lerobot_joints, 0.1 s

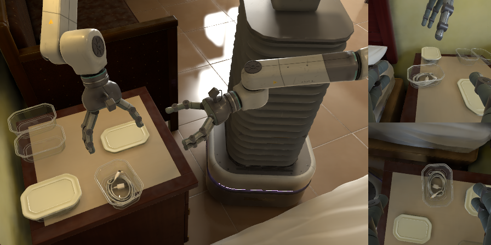R joints -15 101 -16 94 -63 37 -138, 466 -515 785, 23 19 -95, 60 -80 -1, 124, tips 0 -71 146, 12 70 146, -12 70 146. L joints 56 -3 -100 81 145 26 -1, 399 -354 750, 39 -89 -22, -91 -40 0, 118, tips 0 68 146, 12 -67 146, -12 -67 146. Torso joints 231. Camera 1012 -319 1424, -68 -2 -73, -4 100 1
{"right_j1.pos": -14.6, "right_j2.pos": 100.7, "right_j3.pos": -16.3, "right_j4.pos": 94.0, "right_j5.pos": -63.4, "right_j6.pos": 37.5, "right_j7.pos": -138.4, "right_grip.pos": 99, "right_thumb_x.pos": 0.0, "right_thumb_y.pos": -71.1, "right_thumb_z.pos": 145.6, "right_index_x.pos": 11.5, "right_index_y.pos": 70.2, "right_index_z.pos": 146.3, "right_middle_x.pos": -11.5, "right_middle_y.pos": 70.2, "right_middle_z.pos": 146.3, "left_j1.pos": 55.6, "left_j2.pos": -3.5, "left_j3.pos": -99.7, "left_j4.pos": 80.8, "left_j5.pos": 144.8, "left_j6.pos": 25.6, "left_j7.pos": -1.0, "left_grip.pos": 94, "left_thumb_x.pos": 0.0, "left_thumb_y.pos": 67.9, "left_thumb_z.pos": 145.5, "left_index_x.pos": 11.5, "left_index_y.pos": -67.3, "left_index_z.pos": 146.3, "left_middle_x.pos": -11.5, "left_middle_y.pos": -67.3, "left_middle_z.pos": 146.3, "t1.pos": 230.6}

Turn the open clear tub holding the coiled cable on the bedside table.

{"right_j1.pos": -5.0, "right_j2.pos": 102.8, "right_j3.pos": -25.3, "right_j4.pos": 96.5, "right_j5.pos": -61.4, "right_j6.pos": 36.2, "right_j7.pos": -139.2, "right_grip.pos": 99, "right_thumb_x.pos": 0.0, "right_thumb_y.pos": -71.4, "right_thumb_z.pos": 145.1, "right_index_x.pos": 11.5, "right_index_y.pos": 70.3, "right_index_z.pos": 146.3, "right_middle_x.pos": -11.5, "right_middle_y.pos": 70.3, "right_middle_z.pos": 146.3, "left_j1.pos": 57.3, "left_j2.pos": -2.8, "left_j3.pos": -99.3, "left_j4.pos": 83.1, "left_j5.pos": 147.4, "left_j6.pos": 26.7, "left_j7.pos": -4.0, "left_grip.pos": 94, "left_thumb_x.pos": 0.0, "left_thumb_y.pos": 68.0, "left_thumb_z.pos": 145.5, "left_index_x.pos": 11.5, "left_index_y.pos": -67.4, "left_index_z.pos": 146.3, "left_middle_x.pos": -11.5, "left_middle_y.pos": -67.4, "left_middle_z.pos": 146.3, "t1.pos": 205.7}
